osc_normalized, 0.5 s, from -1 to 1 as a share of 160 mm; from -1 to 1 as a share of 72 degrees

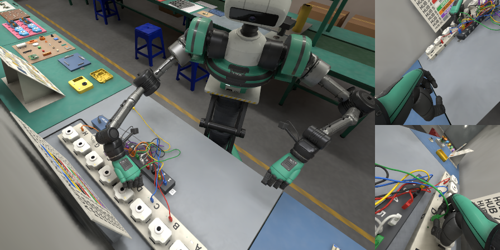R 625 -276 46, 15 1 -99, 40 91 7, 2, tips 18 34 107, 18 56 110, 7 45 62, -11 42 56, -22 42 51. L 486 212 128, 1 1 -100, -80 60 0, 12, tips 17 -28 107, 18 -65 108, 6 -44 74, -10 -40 66, -21 -39 60. Base. Camera 915 -13 796, -65 -16 -74, -29 95 6

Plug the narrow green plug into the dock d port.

[-0.002, 0.002, -0.047, 0.007, -0.017, 0.049, 1.00, 0.000, 0.000, 0.000, 0.000, 0.000, 0.000, 0.000, 0.000, 0.000, 0.000, 0.000, 0.000, 0.000, 0.000, 0.000, 0.000, 0.000, 0.000, 0.000, 0.000, 0.000, 0.74, 0.000, 0.000, 0.000, 0.000, 0.000, 0.000, 0.000, 0.000, 0.000, 0.000, 0.000, 0.000, 0.000, 0.000, 0.000, 0.000, 0.000, 0.000]
